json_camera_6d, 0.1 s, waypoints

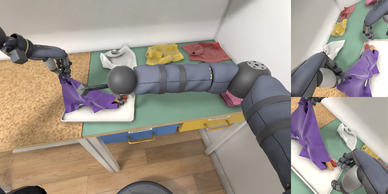R -97 1 553, -1 60 80, -25 -77 58, 40, tips 15 19 124, 21 74 126, 4 74 126, -12 75 121, -28 77 109. L -301 -85 532, 1 61 79, -65 61 -46, 0, tips 14 -40 125, 19 -52 126, 4 -51 125, -12 -47 122, -28 -49 109. Base. Head 5 52. Camera 1343, 0 -62 -79
{"right": {"position": [-0.097, 0.001, 0.553], "rotation": [-0.969, 0.195, -0.154, -0.248, -0.773, 0.584], "gripper": 0.040, "thumb": [0.015, 0.019, 0.124], "index": [0.021, 0.074, 0.126], "middle": [0.004, 0.074, 0.126], "ring": [-0.012, 0.075, 0.121], "little": [-0.028, 0.077, 0.109]}, "left": {"position": [-0.301, -0.085, 0.532], "rotation": [0.762, 0.509, -0.399, -0.647, 0.609, -0.458], "gripper": 0.000, "thumb": [0.014, -0.040, 0.125], "index": [0.019, -0.052, 0.126], "middle": [0.004, -0.051, 0.125], "ring": [-0.012, -0.047, 0.122], "little": [-0.028, -0.049, 0.109]}, "base": [0.000, 0.000, 0.000], "head": [0.086, 0.906]}

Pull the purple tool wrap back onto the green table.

{"right": {"position": [-0.098, 0.002, 0.552], "rotation": [-0.966, 0.204, -0.161, -0.259, -0.771, 0.582], "gripper": 0.040, "thumb": [0.014, 0.019, 0.124], "index": [0.021, 0.074, 0.126], "middle": [0.004, 0.074, 0.126], "ring": [-0.012, 0.075, 0.122], "little": [-0.027, 0.076, 0.109]}, "left": {"position": [-0.297, -0.092, 0.524], "rotation": [0.764, 0.507, -0.399, -0.645, 0.610, -0.461], "gripper": 0.000, "thumb": [0.017, -0.064, 0.116], "index": [0.020, -0.037, 0.120], "middle": [0.004, -0.045, 0.123], "ring": [-0.012, -0.047, 0.122], "little": [-0.028, -0.049, 0.109]}, "base": [-0.001, 0.000, 0.000], "head": [0.075, 0.899]}
